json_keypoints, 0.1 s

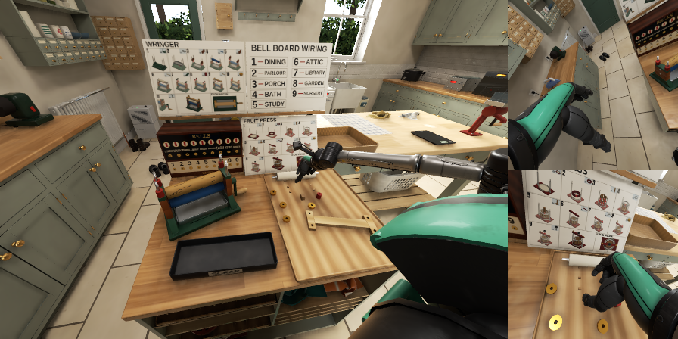R 489 -487 125, 23 23 -95, 71 -70 0, 26, tips 15 18 124, 15 75 125, 6 44 74, -10 40 66, -21 40 59. L 419 338 505, 0 0 -100, -100 0 0, 96, tips 15 12 123, 21 -106 124, 4 -106 125, -13 -107 122, -28 -104 102. Base. Head -29 35. Camera 90 -43 573, 70 -40 -59, -49 -87 1
{"right": {"points": [461.7, -514.5, 238.7, 472.7, -471.2, 125.0, 505.7, -503.7, 125.2], "thumb": [14.8, 18.2, 124.1], "index": [14.8, 75.3, 125.1], "middle": [6.4, 43.8, 73.7], "ring": [-9.8, 40.4, 66.1], "little": [-20.9, 39.6, 59.4]}, "left": {"points": [419.7, 337.7, 625.3, 361.4, 337.6, 505.4, 477.4, 337.6, 505.1], "thumb": [15.0, 12.0, 123.1], "index": [21.1, -105.6, 124.2], "middle": [4.0, -106.2, 125.3], "ring": [-12.5, -106.9, 121.5], "little": [-28.1, -104.4, 102.2]}, "base": [0.0, 0.0, 0.000], "head": [-0.512, 0.609]}

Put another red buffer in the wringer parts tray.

{"right": {"points": [492.7, -479.1, 263.4, 497.6, -434.7, 149.7, 534.7, -462.2, 149.9], "thumb": [14.8, 17.4, 124.1], "index": [14.5, 75.2, 124.8], "middle": [6.4, 43.9, 73.9], "ring": [-9.8, 40.4, 65.4], "little": [-20.7, 39.6, 59.5]}, "left": {"points": [419.7, 338.0, 625.2, 361.4, 337.9, 505.4, 477.4, 337.9, 505.1]}, "base": [-0.2, 0.1, 0.000]}
